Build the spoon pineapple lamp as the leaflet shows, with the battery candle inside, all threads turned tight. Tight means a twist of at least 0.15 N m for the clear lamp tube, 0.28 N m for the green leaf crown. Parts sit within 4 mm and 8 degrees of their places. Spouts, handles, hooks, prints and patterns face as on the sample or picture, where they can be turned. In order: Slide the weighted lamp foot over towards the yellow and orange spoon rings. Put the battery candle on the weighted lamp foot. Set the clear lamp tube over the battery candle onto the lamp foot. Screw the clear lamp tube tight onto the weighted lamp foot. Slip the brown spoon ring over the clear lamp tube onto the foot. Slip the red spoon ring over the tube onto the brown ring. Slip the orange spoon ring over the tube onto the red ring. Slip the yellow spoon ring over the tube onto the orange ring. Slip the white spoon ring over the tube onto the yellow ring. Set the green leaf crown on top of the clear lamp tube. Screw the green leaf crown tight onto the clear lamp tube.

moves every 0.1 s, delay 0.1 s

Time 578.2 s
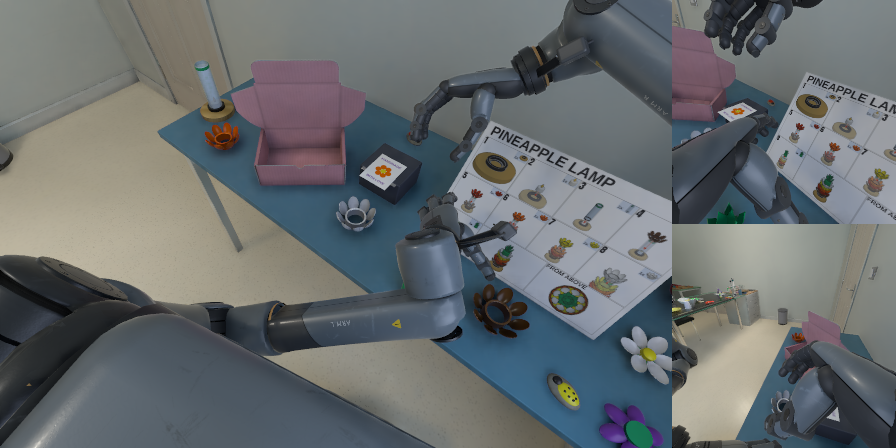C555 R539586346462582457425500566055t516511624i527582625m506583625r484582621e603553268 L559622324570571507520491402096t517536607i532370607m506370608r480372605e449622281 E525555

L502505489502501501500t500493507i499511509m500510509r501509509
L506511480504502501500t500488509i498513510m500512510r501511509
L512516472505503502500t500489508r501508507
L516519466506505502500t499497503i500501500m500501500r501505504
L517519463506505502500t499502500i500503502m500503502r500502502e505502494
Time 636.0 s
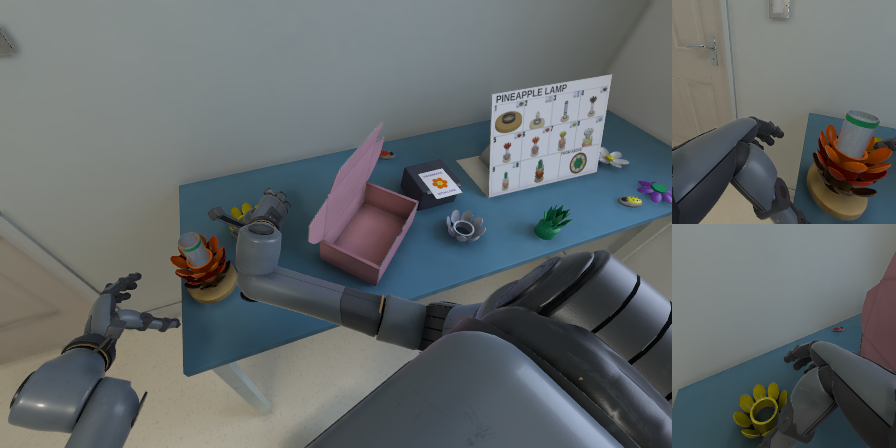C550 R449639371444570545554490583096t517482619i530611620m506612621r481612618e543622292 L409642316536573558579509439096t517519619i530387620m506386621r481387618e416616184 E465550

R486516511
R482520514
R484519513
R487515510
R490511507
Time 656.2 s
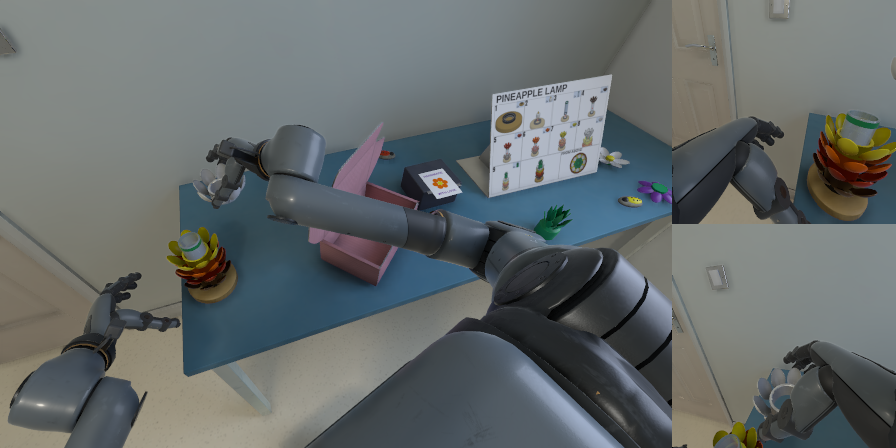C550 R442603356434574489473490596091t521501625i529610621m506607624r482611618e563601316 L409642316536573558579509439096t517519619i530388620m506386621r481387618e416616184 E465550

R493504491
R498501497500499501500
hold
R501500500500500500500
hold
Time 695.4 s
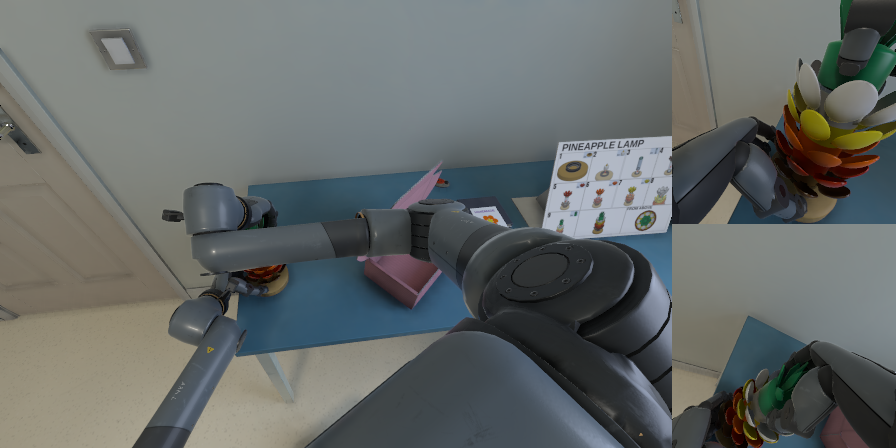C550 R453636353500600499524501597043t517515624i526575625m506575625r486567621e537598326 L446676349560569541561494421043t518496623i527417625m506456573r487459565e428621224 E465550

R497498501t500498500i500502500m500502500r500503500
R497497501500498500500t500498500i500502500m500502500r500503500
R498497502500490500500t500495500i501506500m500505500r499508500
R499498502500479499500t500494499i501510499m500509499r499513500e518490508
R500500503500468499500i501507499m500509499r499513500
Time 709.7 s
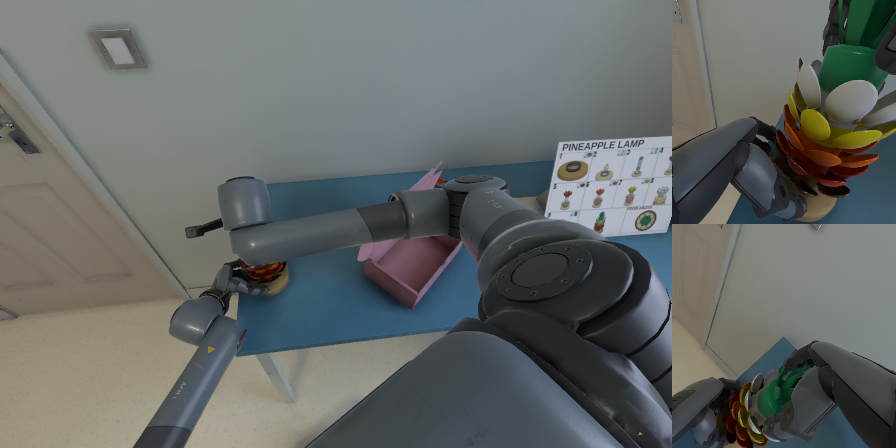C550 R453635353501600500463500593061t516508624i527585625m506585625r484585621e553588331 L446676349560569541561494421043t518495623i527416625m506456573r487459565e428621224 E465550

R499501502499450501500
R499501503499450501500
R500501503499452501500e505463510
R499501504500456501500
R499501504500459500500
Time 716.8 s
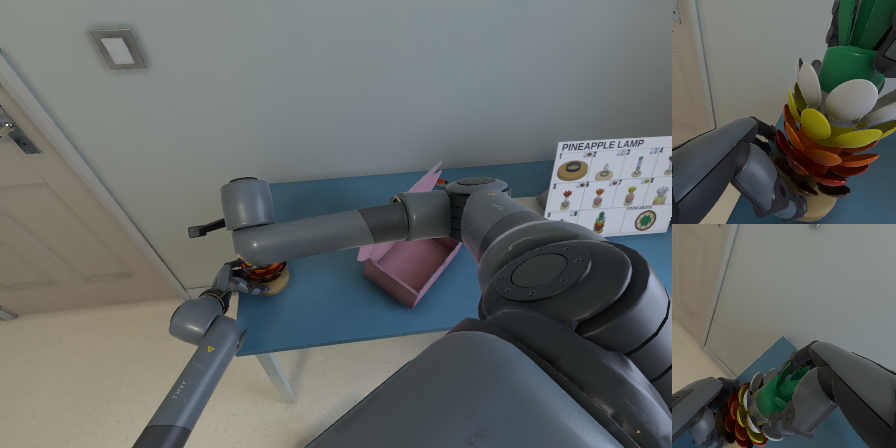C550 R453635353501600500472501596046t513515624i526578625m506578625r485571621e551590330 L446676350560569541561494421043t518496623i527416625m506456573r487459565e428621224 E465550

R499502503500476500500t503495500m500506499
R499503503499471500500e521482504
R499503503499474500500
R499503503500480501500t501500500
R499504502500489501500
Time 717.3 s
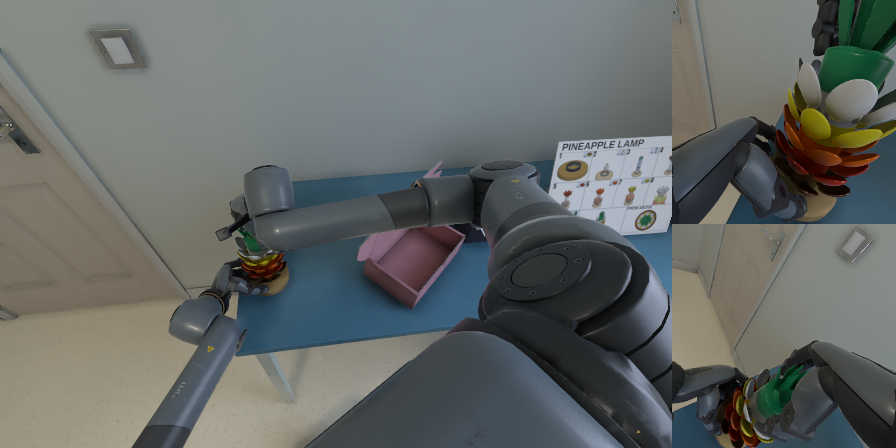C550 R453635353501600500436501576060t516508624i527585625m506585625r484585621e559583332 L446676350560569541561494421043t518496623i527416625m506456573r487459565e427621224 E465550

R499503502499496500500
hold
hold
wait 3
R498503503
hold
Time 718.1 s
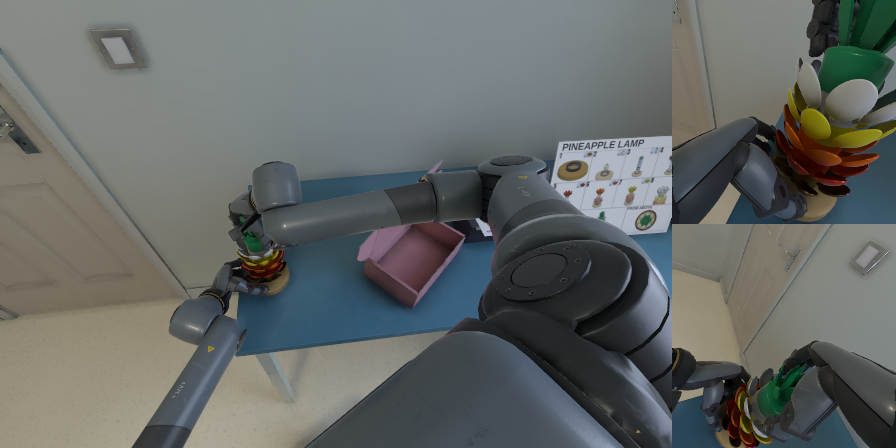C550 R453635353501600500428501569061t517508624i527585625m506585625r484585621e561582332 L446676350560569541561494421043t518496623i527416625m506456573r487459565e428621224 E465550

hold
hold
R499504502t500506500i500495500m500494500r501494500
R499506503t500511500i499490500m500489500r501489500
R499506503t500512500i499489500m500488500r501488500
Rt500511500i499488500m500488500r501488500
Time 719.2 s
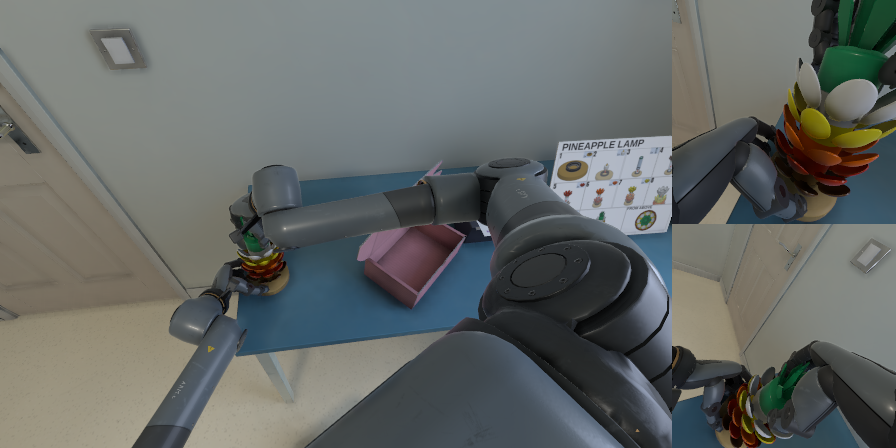C550 R453637353501600500428501570041t516518623i526576624m506577624r485572621e561582332 L446676350560569541561494421043t518495623i527416625m506456573r487459565e427621224 E465550

Rt503529492i499482496m500488497r500497500
R498503503500501500500
R499503503500506500500
R499503502500511500500
R498503503500513500500
R499503503499513500500
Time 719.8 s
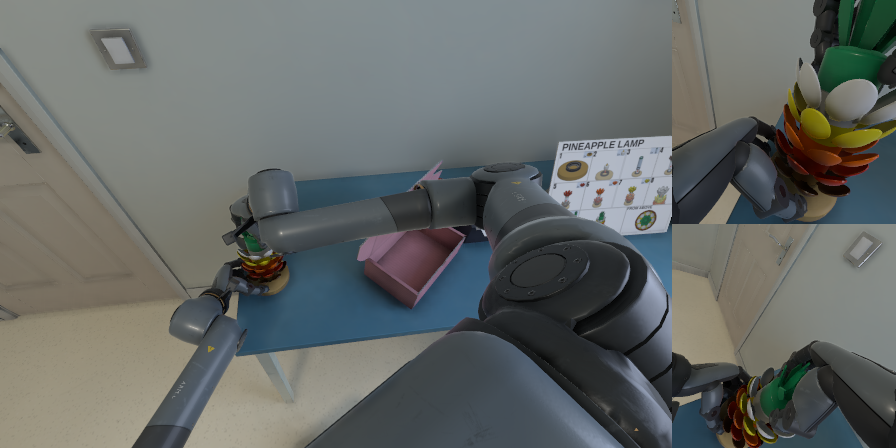C550 R453637353501600500436500577041t513518623i526575624m506577624r485569621e560584331 L447676350560569541561494421043t518495623i527416625m506456573r487459565e428621224 E465550

R500503504499509499500t509529492
R500503504t512529492m500487497
hold
hold
R500502504t507515498i499492499m500493499
R500500504t499500500i500499500m500499500
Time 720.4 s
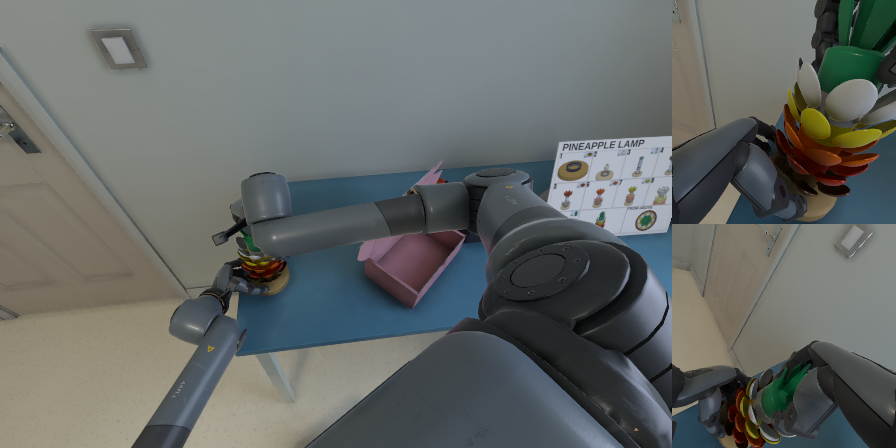C550 R453637353501600500442501582041t510518623i526574624m506577624r485569621e558586331 L447676350560569540560494420043t518495623i527416625m506456573r487459565e428621224 E465550

R501499505t500499500i500501500m500501500r500501500
R502498505t500499500i500502500m500502500r500502500
R502497506500502500500t501499500i500502500m500502500r500503500
R501496506t500498500i500502500m500503500r500504500
R500494504t502491500i501508500m500508500r499513500
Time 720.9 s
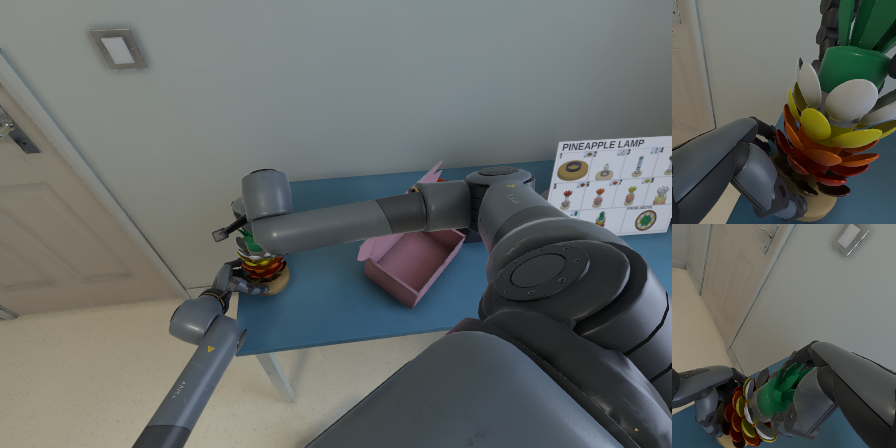C550 R454636354501600500444501583046t510515623i526577625m506580625r485572621e558586331 L446676350560569541561494421043t518496623i527416625m506456573r487459565e428621224 E465550

R499491503t504487500i501513500m500513500r498518500e501492503
R498487502t505484500i502517500m500516500r498520500
R498482503i501511500
R499479502t503494501m500504500r499507500
R499476503
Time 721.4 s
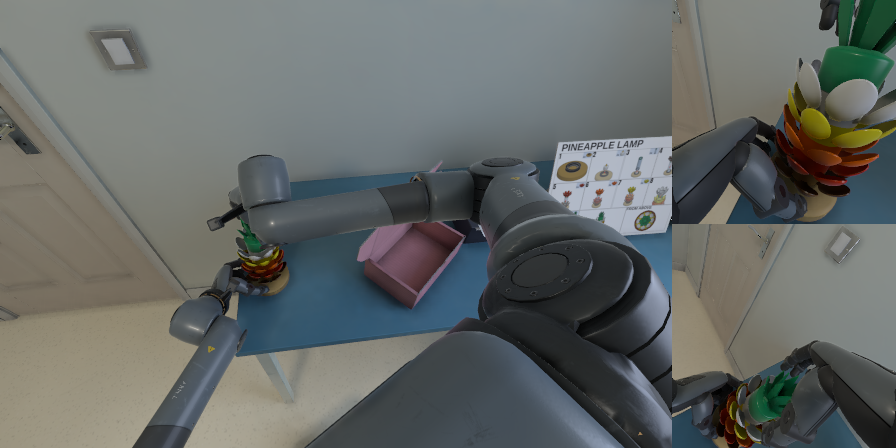C550 R454628354501600500444501583081t515498623i528595625m506597625r483594621e558583332 L446676350560569541561494421043t518496623i527416625m506456573r487459565e428621224 E465550

R499476503t501500500
R499479503
R499483503
R499489503
R498495503
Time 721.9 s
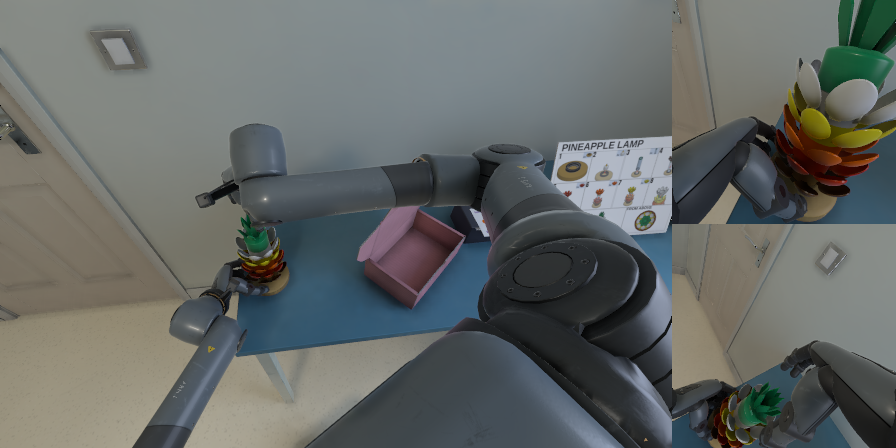C550 R454616354501600500444500583081t517498623i528595625m506596625r483596621e558578334 L446676350560569541561494421043t518496623i527416625m506456573r487459565e428621224 E465550

hold
hold
hold
R506499509498502503500 L498515496m500500501
R514497516496505506500 L497512496t498500500i500498500
R523496523494509509500e530490492 L492509493i500497500m500500502r500501501
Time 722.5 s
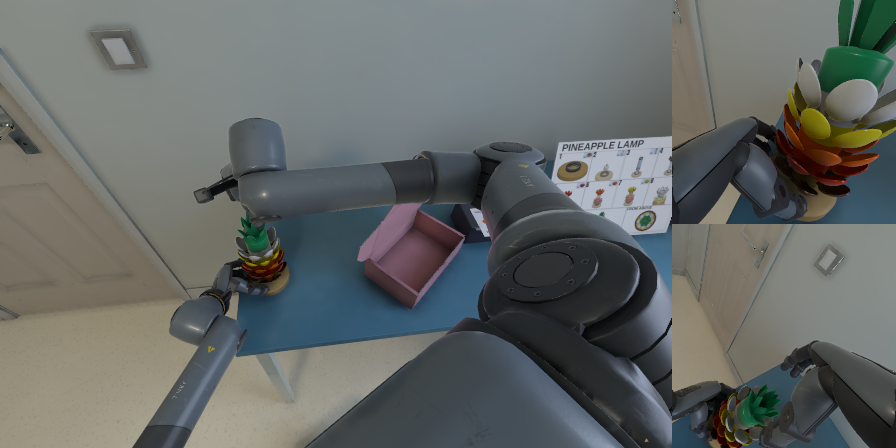C550 R455615355500600499445501584081t517498623i528595625m506596625r483596621e560577334 L447676349560569541561494421043t518495623i527415625m506456573r487459565e428621224 E465550

R528496529493511511500e535487489 L486505489
R532498534493511512500e538487485 L478498482496498500500i500497500
R533502536494511513500e537488482 L473491476498497500500i500498500
R535504537495512514500e533488481 L475485468499496500500
R538505539495512514500 L479483461500495501500
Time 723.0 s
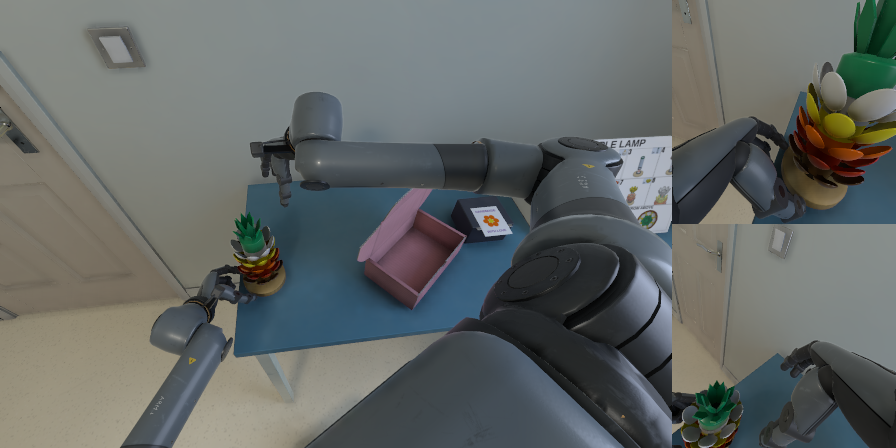C550 R469613369478597489461502592081t517498623i528595625m506596625r483596621e578571326 L439674342559571540562492422045t517495623i527412625m506456575r487460566e422621215 E465550

R541506539496512514500 L482483460500494502500
R541506537497511513500 L483485462500494503500
R537505532497510512500 L483487466501495502500
R531503526498509511500 L485489471501496501500
R524501520499507508500 L488491478500496501500
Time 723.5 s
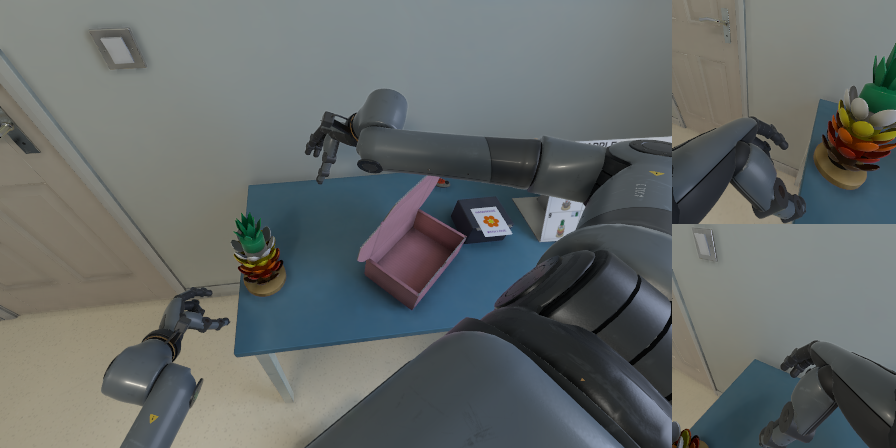C550 R489616389453587489481502598081t517498623i528595625m506596625r483596621e590566317 L428666322552572546570495429045t517495623i527411625m506456575r487460566e421621193 E465550

R519501515500505506500e507494494 L492493484500497501500e499497483
R511501508 L496496491
R504501502500501501500
R499500500
hold
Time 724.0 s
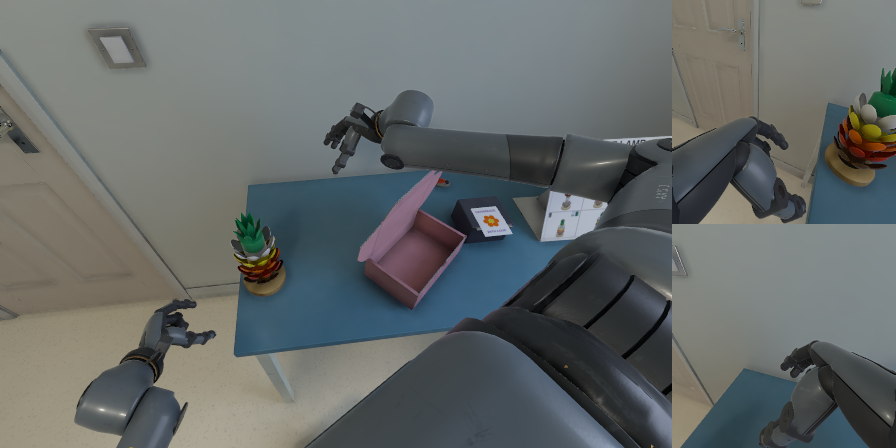C550 R497616395443582492488501599081t517498623i528595625m506596625r483596621e594563314 L424662315549573548573496432045t516495623i527411625m506456575r487460566e421619185 E465550

hold
hold
hold
hold
hold
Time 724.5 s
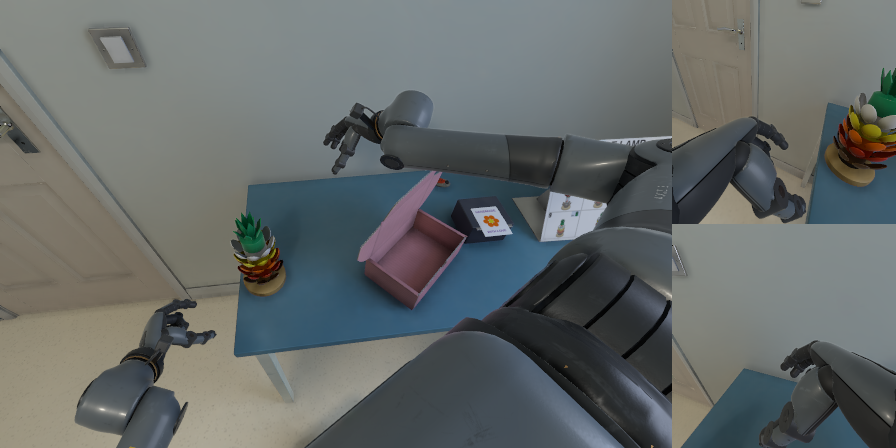C550 R497616396443582492488501599081t517498623i528595625m506596625r483596621e594563314 L424662315549573548573496432045t517495623i527411625m506456575r487460566e421619185 E465550

hold
hold
hold
hold
hold
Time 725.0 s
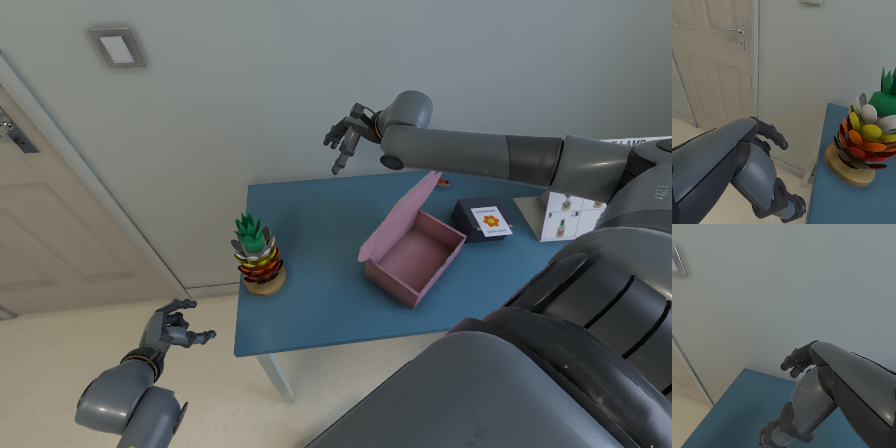C550 R497616395444582492488501599081t517498623i528595625m506596625r483596621e594563314 L424662315549573548573496432045t517495623i527411625m506456575r487460566e421619185 E465550

done
